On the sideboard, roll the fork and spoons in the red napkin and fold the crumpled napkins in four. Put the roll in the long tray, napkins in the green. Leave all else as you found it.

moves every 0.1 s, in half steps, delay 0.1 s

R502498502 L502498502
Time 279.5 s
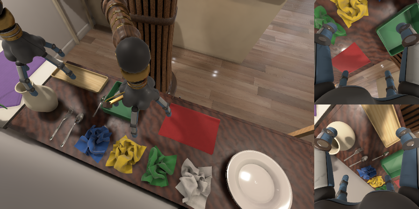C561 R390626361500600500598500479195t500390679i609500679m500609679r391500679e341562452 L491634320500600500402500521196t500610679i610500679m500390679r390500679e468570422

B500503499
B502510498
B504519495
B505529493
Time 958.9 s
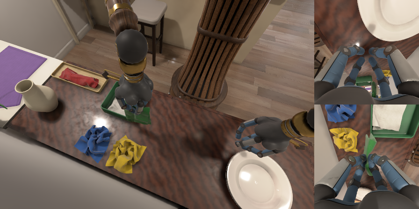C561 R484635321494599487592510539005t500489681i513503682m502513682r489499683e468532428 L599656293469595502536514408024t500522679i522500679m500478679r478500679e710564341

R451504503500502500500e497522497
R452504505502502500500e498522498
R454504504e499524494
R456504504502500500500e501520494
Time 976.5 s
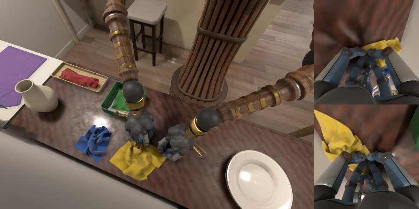C561 R491680301509591459591510541014t500483679i516500678m500517679r483500679e470570423 L518679288450584479510481402014t500517679i517500678m500483679r483500679e645585342

R537502510498500502500 L543500507504496499500e527498492
R537504510 L542500505506496499500e527500494
R537504510i509503504 L542500505506494499500i506499503
R538504512500502500500e508496490 L542500505504494499500
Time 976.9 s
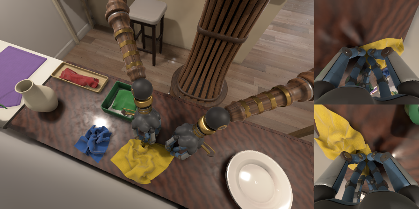C561 R498679302507590457590512541014t500483679i516500679m500517679r483500679e470567422 L527679289452585479514484402014t500517679i517500678m500483679r483500679e653584339

R538504512498502502500i510503504e510494488 L541502507504496499500
R536504515e507500492 L543502507503496497500i505500503
R536504515e507504492 L543502507503494497500
R535504517e505504495 L541500507504494499500
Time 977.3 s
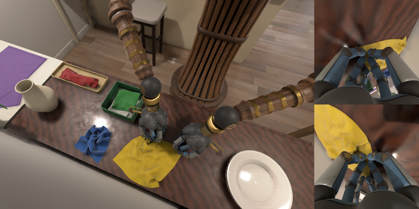C561 R505679304506590456591513540014t500483679i516500679m500517679r483500679e471565421 L535679290454586480517486402014t500517679i517499678m500483679r483500679e661583338

R533504519e503504497 L541500507504494499500
R533504521500500500500e502506500 L541500509503496497500
R531504522e502506500 L539500512503496497500i506500503
R531504522500500500500e502506500 L540502514504496499500
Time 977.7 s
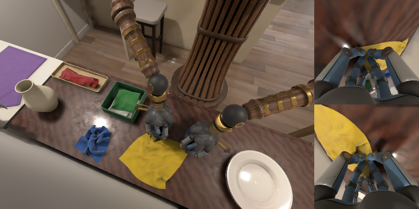C561 R512679308506590456591514540014t500483679i516500679m500517679r483500679e471564422 L544679292456587480522488403014t500517679i517500679m500483679r483500679e669582337

R531504522i510504504e502510500 L538502514502496500500
R531504522e502510500 L538500516502496498500
R531504522500500500500e502510500 L537500518503496497500
R530504524e502510500 L539502518502494500500i507500503
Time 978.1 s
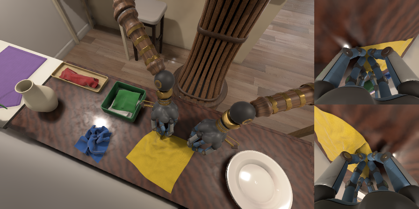C561 R518679312506590456591514540014t500483679i516500679m500517679r483500679e470564422 L553680295457588480525490404014t500517679i516500679m500483679r483500679e677581337

R530504524e502510500 L537502518502494500500
R530504522i510503504e503510497 L537502518502496498500
R530504522500500500500e503512497 L536502516503496497500
R530504522i510502504e503512497 L536502516503496497500i507499504
